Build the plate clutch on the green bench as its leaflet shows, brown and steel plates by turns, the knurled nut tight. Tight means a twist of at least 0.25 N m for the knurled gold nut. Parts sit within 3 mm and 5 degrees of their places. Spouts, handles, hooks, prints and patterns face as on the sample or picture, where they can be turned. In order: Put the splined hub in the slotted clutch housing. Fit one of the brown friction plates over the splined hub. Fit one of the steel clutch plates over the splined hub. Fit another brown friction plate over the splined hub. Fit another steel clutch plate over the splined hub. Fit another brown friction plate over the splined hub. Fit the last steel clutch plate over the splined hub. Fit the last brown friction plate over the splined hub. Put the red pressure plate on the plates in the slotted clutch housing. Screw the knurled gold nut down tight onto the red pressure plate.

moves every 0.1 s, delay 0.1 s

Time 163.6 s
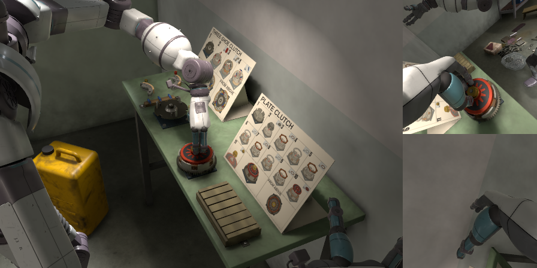C537 R577643376544489589588524459119t521486652i530630654m506630655e432701363 L496716525499600500476500597038t518472653i533412654m509415653e416635628

L500500500500467500500t506505501m500496501e477513508
L499501500499468500500t499497500m499503500e474529505
L501500501500477499500t497493500i500501500m499504500
L500500500500490499500e491513501
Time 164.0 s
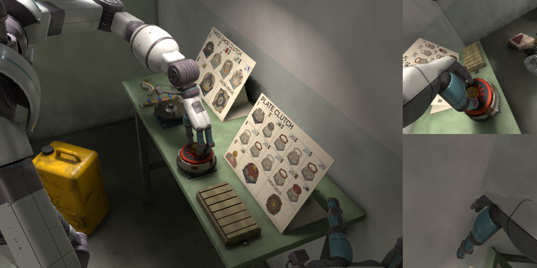C537 R577643376544489589588524459119t521486652i530630654m506630655e432701363 L496717525499600499438500579043t522475653i533412655m509412654e408642631

hold
L500502500
hold
hold
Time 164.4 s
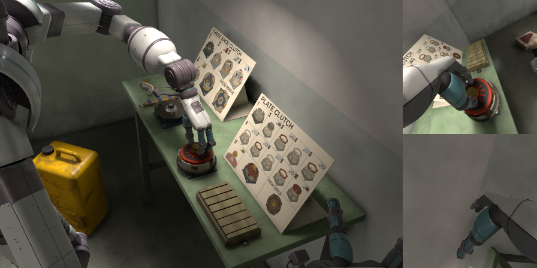C537 R578643376544489589588524459119t521486652i530630654m506630655e432701363 L497716525500600499437500577040t522472653i533412655m509412654e407643631

L500500500i500501500
Lt499496500i500504500m500504500
Li500505500
Lt500495500i500505500m500504500
Lt500501500i500505500m500504500
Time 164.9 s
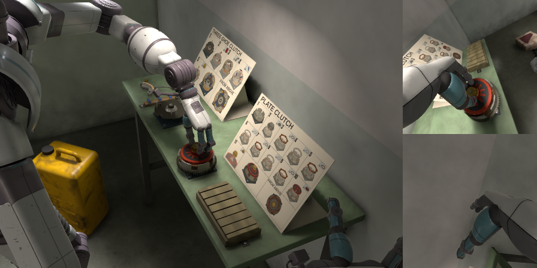C537 R577643376544489589588524459119t521486652i530630654m506630655e432701363 L497716525500600499437500578032t521469653i533417655m509416654e407643631

Lt500501500i500505500m500504500
Li500505500m500504500
Li500505500m500504500
Li500505500m500504500
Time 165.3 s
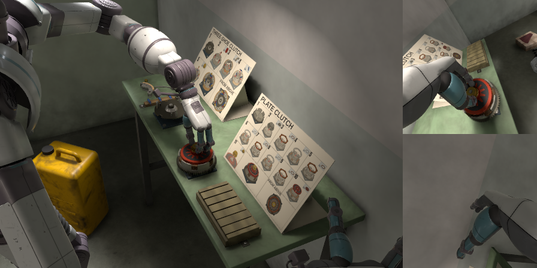C537 R577643376544489589588524459119t521486652i530630654m506630655e432701363 L497716525500600499437500578028t521470653i533423655m509421654e407643631

Li500503500m500504500
Li500500499m500504501
Lm500504500
Lt501491499i500505499m500502499
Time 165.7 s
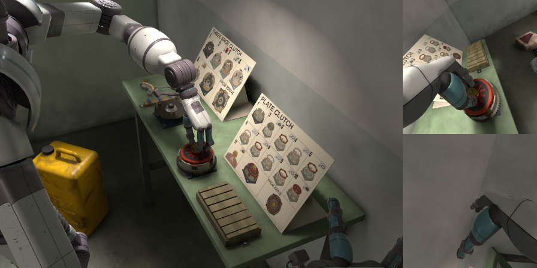C537 R577643376544489589588524459119t521486652i530630654m506630655e432701363 L497716525500600499437501578026t521471654i533424654m509425655e407643631

hold
hold
Lt500492498m500503498
Lt501491498i499505498m500504498
L499502500500509500500t501489498i498507498m500505499
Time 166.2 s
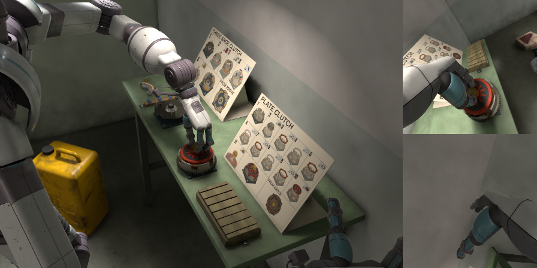C537 R577643376544489589588524459119t521486652i530630654m506630655e432701363 L496716525500600499437500578023t521468653i534425655m509425654e407643631

L499502500500521500500
L499503500500528501500t501488498i499508498m500505499
L499504499500529501500t499487497i499510497
L498504498500529501500
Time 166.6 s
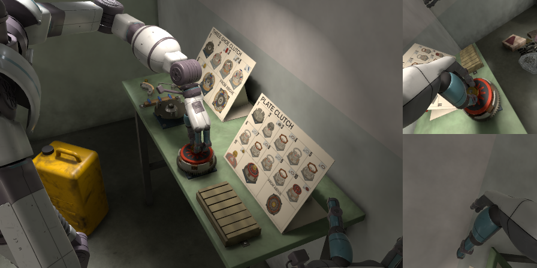C537 R577643376544489589588524459119t521486652i530630654m506630655e432701363 L497716525500600500462500592021t525467654i534424655m509427654e412642629

L497504499500529501500t496485496i498511497
L496504499500521501500
L495504499500510501500t493483496i497513496
hold
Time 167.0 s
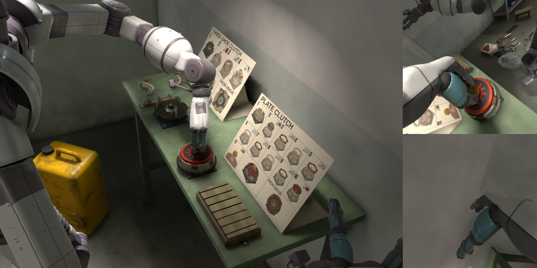C537 R578643376544489589588524459119t521486652i530630654m506630655e432701363 L497716525500600499493501600020t526467654i535424656m508430653e417643626

Lt495482495i497515495
Lt497481495
L495503499501508501500t497480494i498516495
L494503499501517501500e512500492
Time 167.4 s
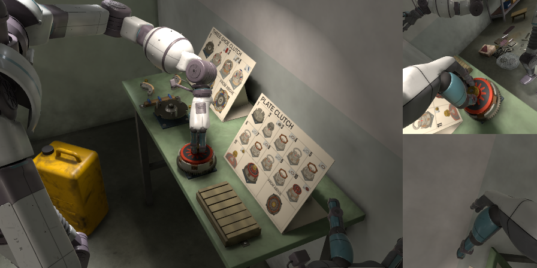C537 R578643376544489589588524459119t521486652i530630654m506630655e432701363 L497716525501600499497501600019t523467653i534424656m508430653e417643625

L494504499500522501500t497478494i497517494m501501500e516501490
L493503499500523501500e517502489
L493503499501517501500t495477493i496519493
Lt499476493i497516495m500504498
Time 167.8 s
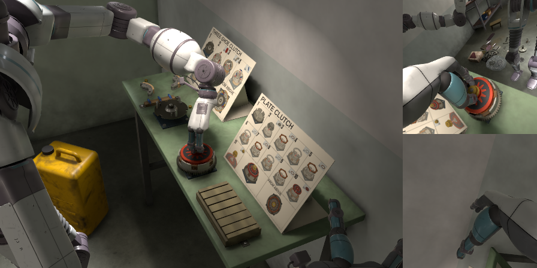C537 R578644376544489589588524459119t521486652i530630654m506630655e432701363 L497717525501600499523501597018t522466653i534423656m508433652e423644621

Lt502475492i497517494
hold
Lt502477493i498515495
L493502501t501490498i499506498m500501499
L493500501t500501500i500499500m500499500
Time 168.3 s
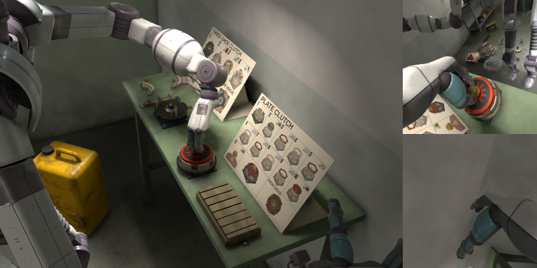C537 R578643376544489589588524459119t521486652i530630654m506630655e432701363 L497717525501600499524501597018t522466653i534423655m508433652e424644621

L493498501
L493495501m500499500
L493490501t501500500i500499500m500499500
L493485500t501501500i500498500m500499499
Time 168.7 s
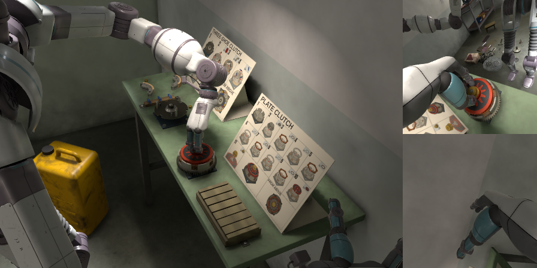C537 R578643376544489589588524459119t521486652i530630654m506630655e432701363 L496715525500600500525500597024t521469653i534422656m507429653e424643621

L493476498t501504500i500494500m501494499
L493466497t500507499i500490499m501485500e498484506
L492459496t500509500i500489499m501483502e498480507
L491457496t500508500i500490499m501485502e498480506
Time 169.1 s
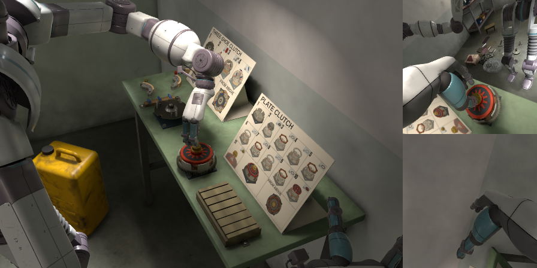C537 R577643376544489589588524459119t521486652i530630654m506630655e432701363 L493701524501600500525500597042t522475653i534412655m508415653e422637624

L491465496i500495500e498485505
L493474497t500501500e499489503
L497486498t500499500
L500494499t500497500
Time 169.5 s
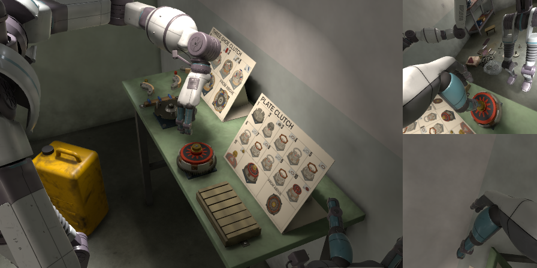C537 R577643376544489589588524459119t521486652i530630654m506630655e432701363 L490690523500600500525500597052t522479653i534407655m509407654e422632626

Lt500498500
hold
hold
hold
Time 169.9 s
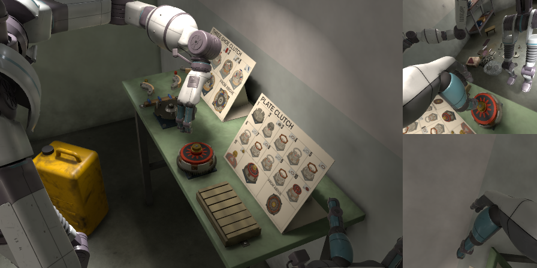C537 R578643376544489589588524459119t521486652i530630654m506630655e432701363 L490690522500600500525500597050t522477653i534407655m509407654e422632625

hold
hold
hold
hold
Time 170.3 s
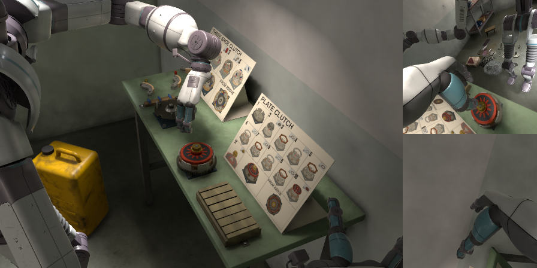C537 R577643376544489589588524459119t521486652i530630654m506630655e432701363 L490690522500600500525500597050t522477653i534407655m509407654e422632625

hold
hold
hold
hold
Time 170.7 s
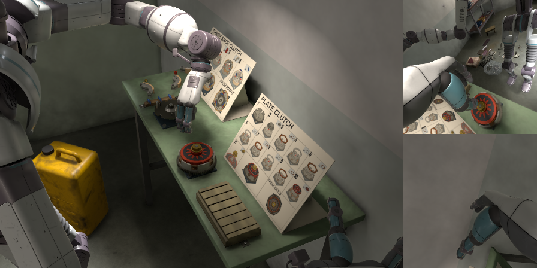C537 R578643376544489589588524459119t521486652i530630654m506630655e432701363 L490690522500600500525500597050t522477653i534407655m509407654e422632625

done
